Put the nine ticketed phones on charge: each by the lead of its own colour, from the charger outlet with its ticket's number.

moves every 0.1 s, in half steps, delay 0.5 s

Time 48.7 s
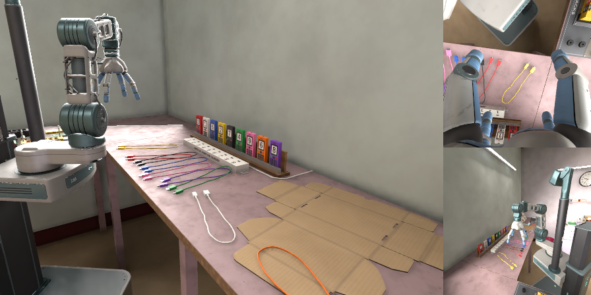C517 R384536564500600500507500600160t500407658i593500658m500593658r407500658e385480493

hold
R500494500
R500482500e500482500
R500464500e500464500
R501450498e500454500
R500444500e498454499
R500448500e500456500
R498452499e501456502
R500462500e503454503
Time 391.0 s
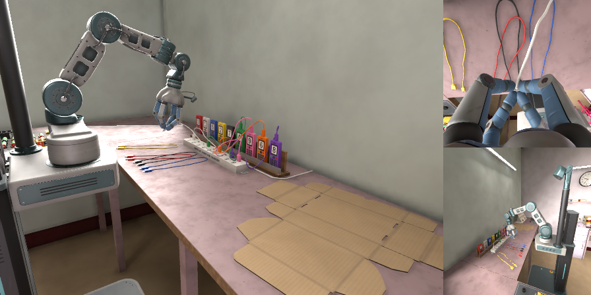C517 R440562542479597489472483405006t500483654i516500654m500508651r492500651e398474511

R532504587521496467500i460502466
R532508587519496466500i460502466
R532510587521496465500i460502466e486522525
R533510585521496465500i460502466e488530528
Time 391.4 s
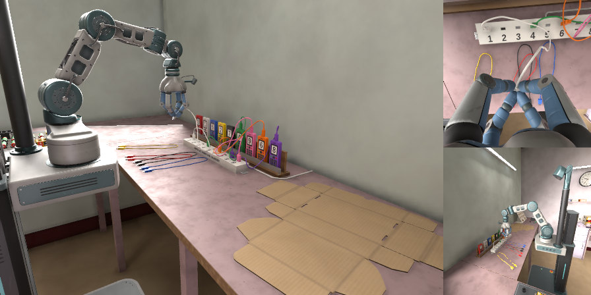C517 R447554561504600502474503404006t500483654i516500654m500508651r492500651e392472513

R533508585521496467500t501525484i460502466
R533510583520496468500t501525484i460502466
R529510571519496472500t501525484i460502466
R520506550513498477500t501525484i460502466
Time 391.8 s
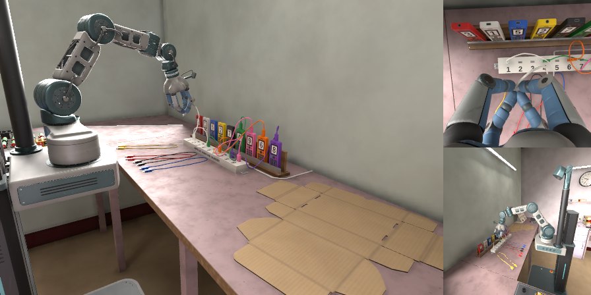C517 R454554580527595516479522405006t500483655i516500654m500508651r492500651e389474518

R514504529508498486500t500526482i462500469
R507504512
hold
R501502498501500498500
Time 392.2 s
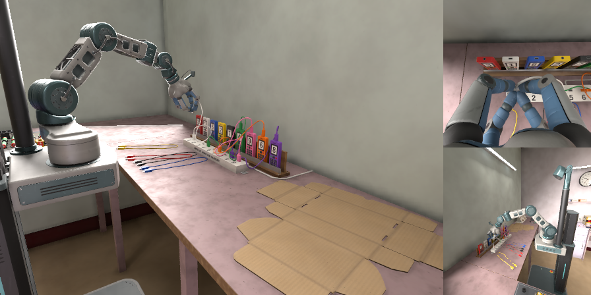C517 R462556598546583531489540409006t500483655i515500654m500508651r492500651e388480524

hold
hold
hold
R509504505t500528481i459500465m500468472r532500472
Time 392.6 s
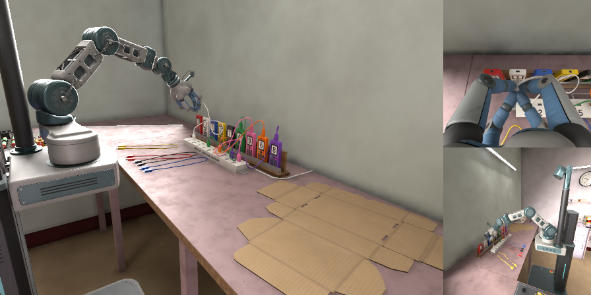C517 R464556604553577535494545411006t500483654i516500654m500508651r492500651e388483527

R517508512t500530479i457500462m500466469r534500469
R532514520501500498500i457500461m500466468r534500468
R542516527501500496500t500530478
R542520527499500496500
R535522521
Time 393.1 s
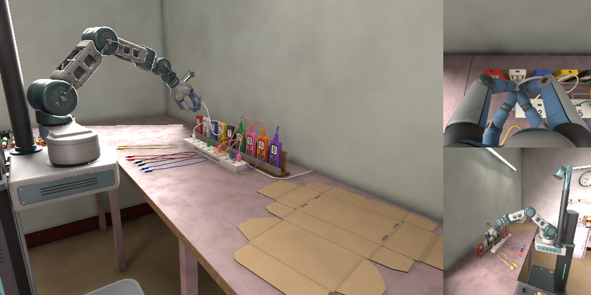C517 R464556604553577535494545411006t500483654i516500654m500508651r492500651e388483527

R519518512501500498500
R509516505
R501516502
R500518500
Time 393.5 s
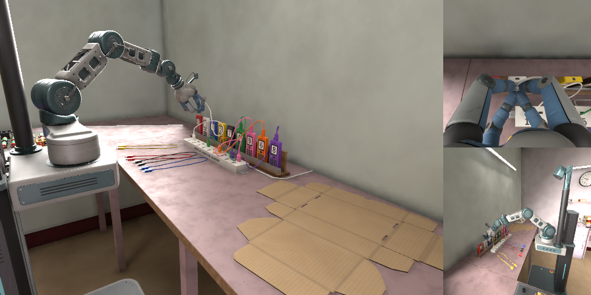C517 R470559608554576535495545411006t500483654i516500654m500508650r492500650e392487532

R500520500
R500520500
R500520500
hold
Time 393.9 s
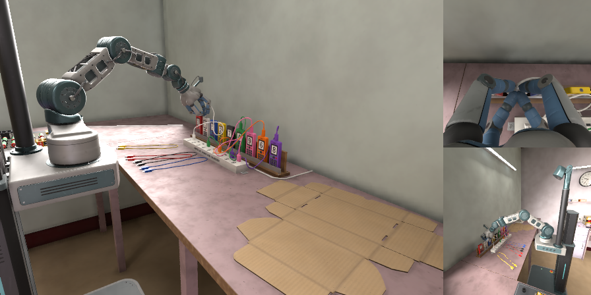C517 R475563611556575535495545411005t500483654i516500654m500508650r492500650e396491536

hold
R500512500
R498504499
R498498501
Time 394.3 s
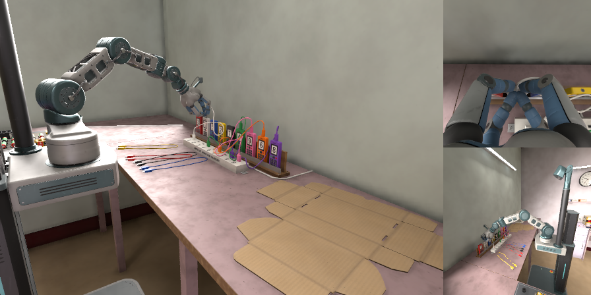C517 R475563611556574536495546411005t500483654i516500654m500508650r492500650e396491536

R497496503
R499502504
R499512502
R500518500
R500522500
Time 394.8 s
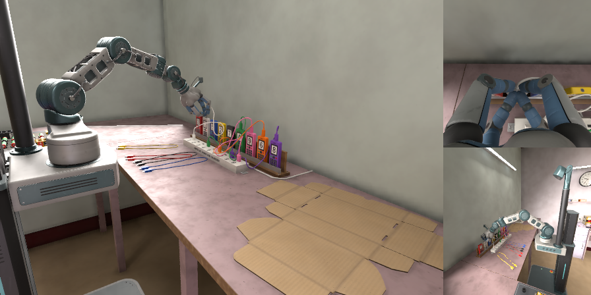C517 R475563611556575535495546411005t500483654i516500654m500508650r492500650e396491536

hold
hold
R500514500
R500506500
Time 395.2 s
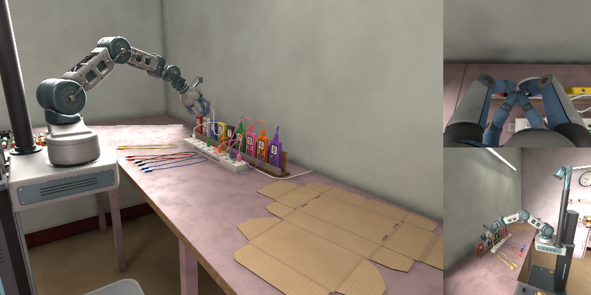C517 R475563612556575536495546411005t500483654i516500654m500508650r492500650e396491536

R501500498
R501496496
R504496495e501504498
R504500493
R502508494
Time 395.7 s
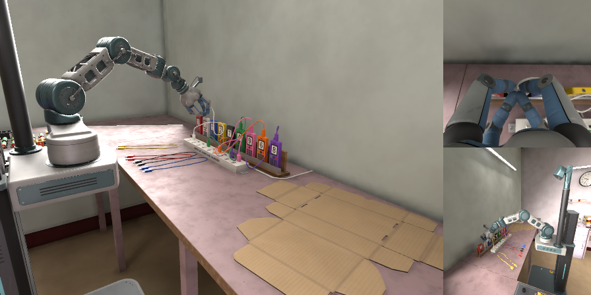C517 R475563612556574536495546411005t500483654i516500654m500508650r492500650e396491536

R501516498
R500518500
R501520498
hold
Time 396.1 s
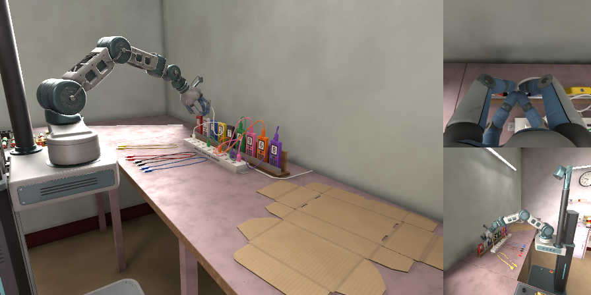C517 R475563611555575535495545411005t500483654i516500654m500508650r492500650e396491535

hold
hold
R501510498
R501504498
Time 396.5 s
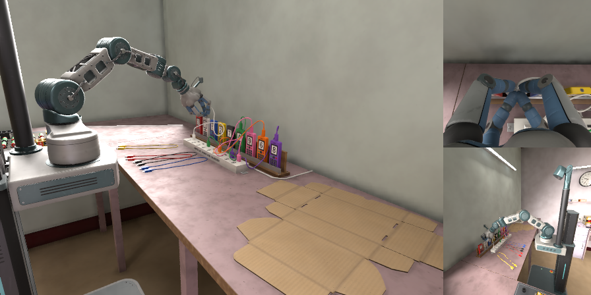C517 R476563611556575536495546411005t500483654i516500654m500508650r492500650e396491535

R501496498498496501500
R501492498498490501500
R502494499500486500500
R502498499502486501500
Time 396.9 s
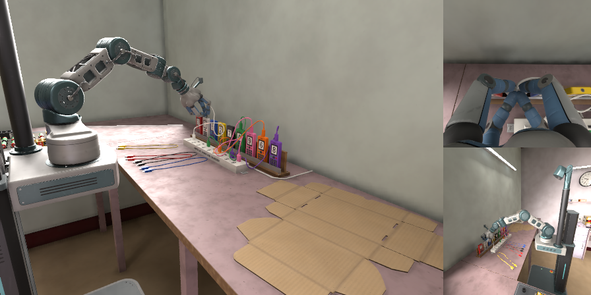C517 R476564611556574536496546411005t500483654i516500654m500508650r492500650e396491535

R501508498500490500500
R501516498
R500518500
R500520500499500502500
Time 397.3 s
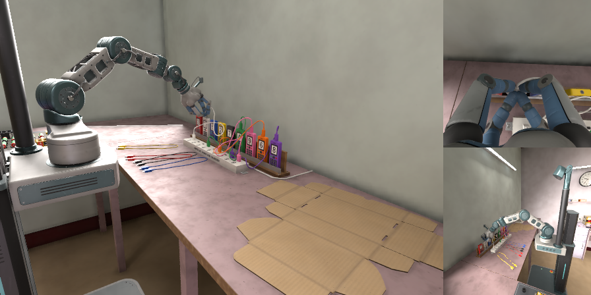C517 R476563611554576537499545411005t500483654i516500654m500508650r492500650e397490534

R500520500
hold
hold
R501510498
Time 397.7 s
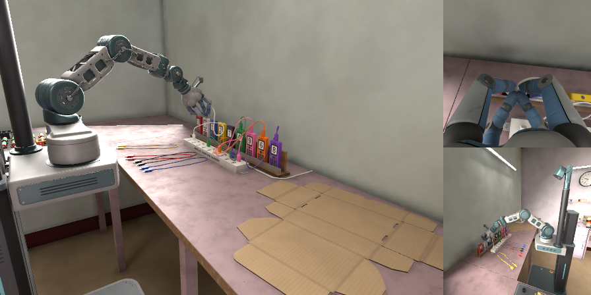C517 R476563611552575541505546411005t500483654i516500654m500508650r492500650e398489533

R501502498
R500496500498510501500
R499492502499520502500
R499492504500526500500
R497496503501528498500
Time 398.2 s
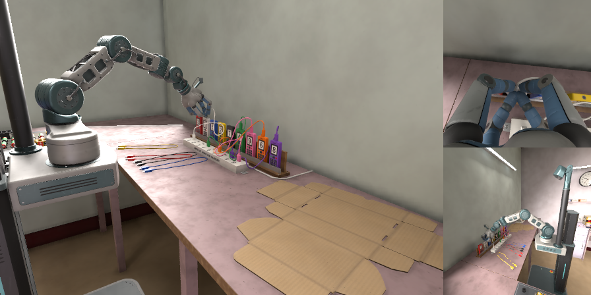C517 R476564611552574542505546411005t500483654i516500654m500508650r492500650e398490533

R498508501500520500500
R499516502500510500500
R501518498
R501520498
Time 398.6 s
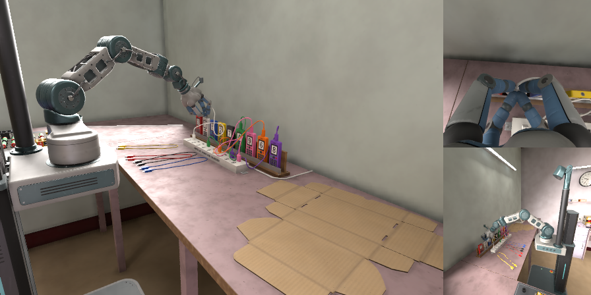C517 R476563611554576537498545411005t500483654i516500654m500508650r492500650e397490534

R501520498
hold
hold
R501512498
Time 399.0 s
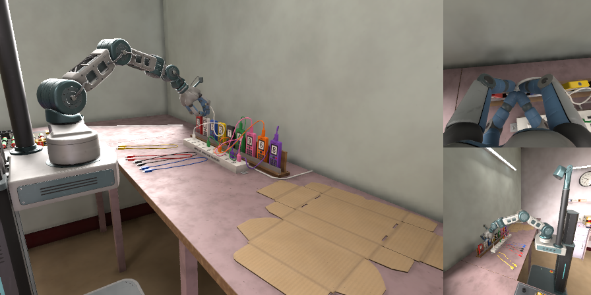C517 R475563611559575530486546412005t500483654i516500654m500508650r492500650e395492538

R501504498497498503500
R501496498498494501500
R501492498498490501500
R502494499500486500500
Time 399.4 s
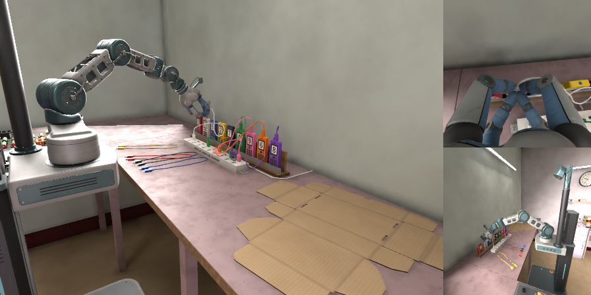C517 R475564611560574530486547413005t500483654i516500654m500508650r492500650e395493538

R503500497500486500500
R501510498500490500500
R500516500e499512496
R500518500e500512500
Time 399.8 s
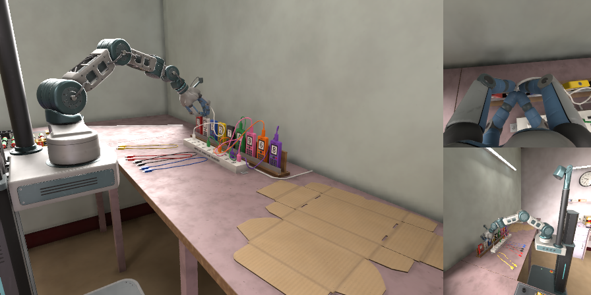C517 R475563611559575530487546412005t500483654i516500654m500508650r492500650e395492538

R500520500
R500522500
hold
R501518498
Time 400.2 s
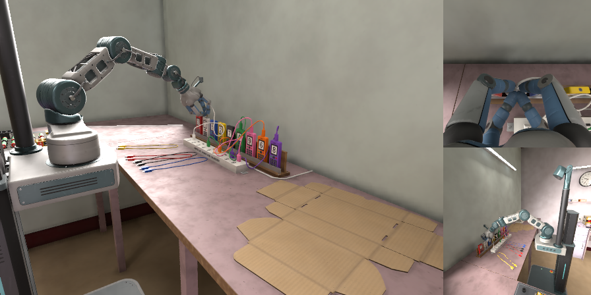C517 R476563611556575535495545411005t500483654i516500654m500508650r492500650e397490535

hold
R501516498
R501510498497498503500
R501506498497494503500
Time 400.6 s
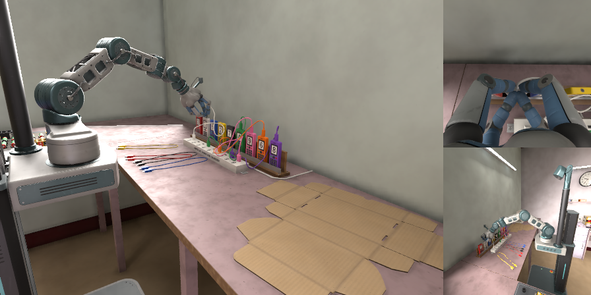C517 R476564611556574536496546411005t500483654i516500654m500508650r492500650e396491535

R501504498498490501500
R501504498499490502500
R500506500499506502500
R499506502499522502500
R499506502498520499500
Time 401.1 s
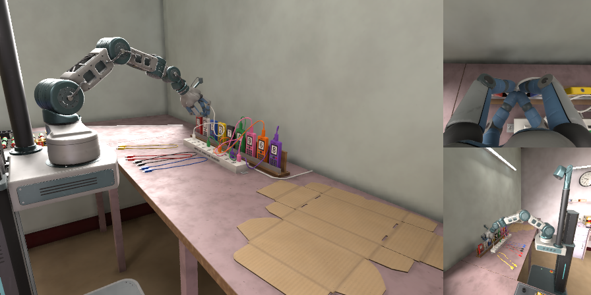C517 R476564611556575536496546411005t500483654i516500654m500508650r492500650e396491535

R500506500498506499500
R499512498500496500500
R499518498499490502500
R499522498
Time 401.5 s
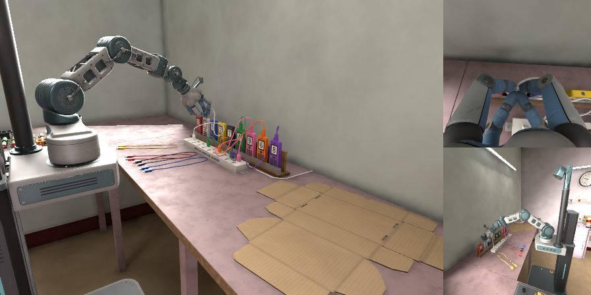C517 R476563611554575538498546411005t500483654i516500654m500508650r492500650e397490534

R500524500
hold
R502524501
hold
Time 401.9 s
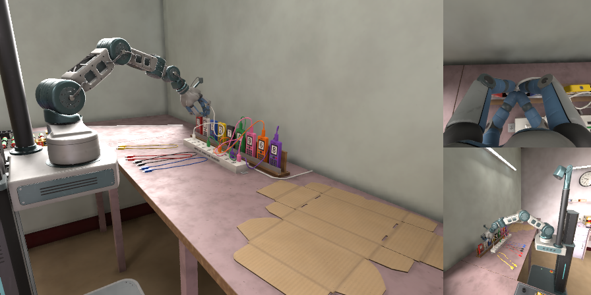C517 R475564611557575534493546411005t500483654i516500654m500508650r492500650e396491536

R500524500
hold
hold
hold
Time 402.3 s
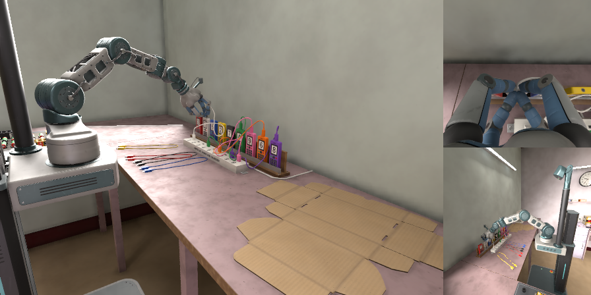C517 R476564611556574536496546412005t500483654i516500654m500508650r492500650e396491535

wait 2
R502524501
R500520500498500501500
hold
R498520499
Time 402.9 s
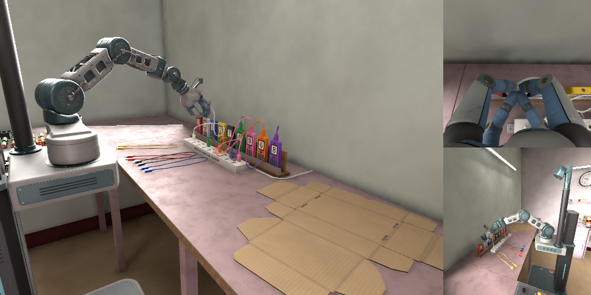C517 R476564611556574536496546412005t500483654i516500654m500508650r492500650e397491536

hold
hold
R501522498
R501526498
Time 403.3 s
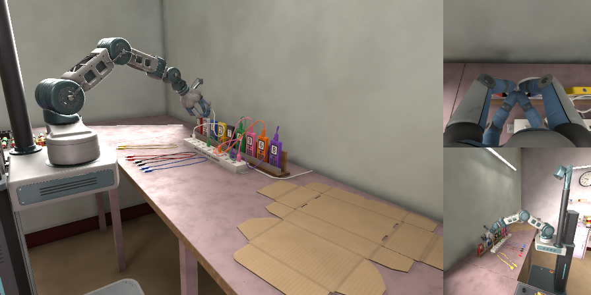C517 R476565611556574536496546411005t500483654i516500654m500508650r492500650e397492536

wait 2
R501518498
R501508498
R501500498
R501494498
R501492498
hold
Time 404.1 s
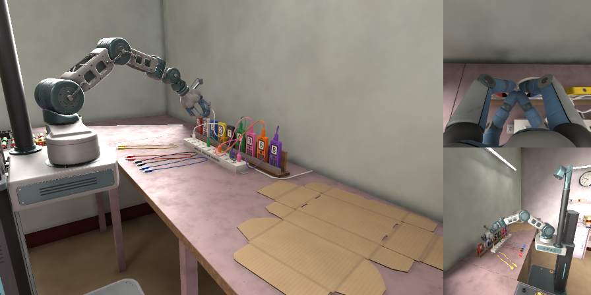C517 R476565611557574536496547412005t500483654i516500654m500508650r492500650e396492536

hold
R499498498t500527482i460500466m500469473r531500473
R499504498t500514492i476500485m500485490r515500490
Rt500498501i500500499m500508504r492500504
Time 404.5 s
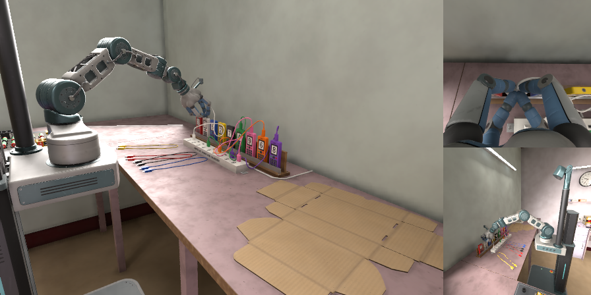C517 R476564611556575535495545411005t500483654i516500654m500508650r492500650e397491536

R497502497t500492503i510500503m500517507r483500507
R493500496t500492503i511500503m500516506
R488494490t500492503i510500503
R474484482t500497502i505500502
R461476471501500502500t500500501i500500501
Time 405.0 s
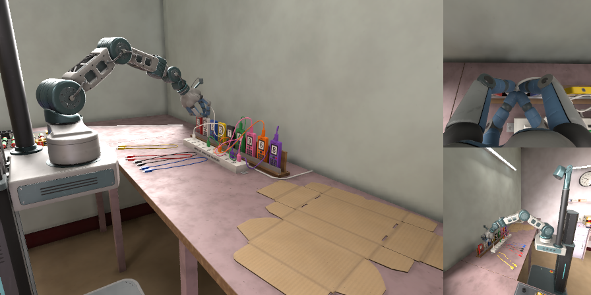C517 R476564611556575535495545411006t500483654i516500654m500508651r491500651e397491536

R448472457498500506500t500502499e460466459
R445474440494500513500e463466451
R446482423487502521500
R451492408483502528500
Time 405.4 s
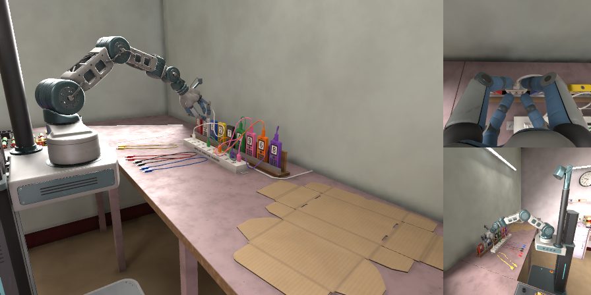C517 R474564610556575535495545411030t500474657i525500657m500523657r476500657e395490535

R453502400479502533500
R454504396477502535500
R454504396477502535500
R454506396477502535500
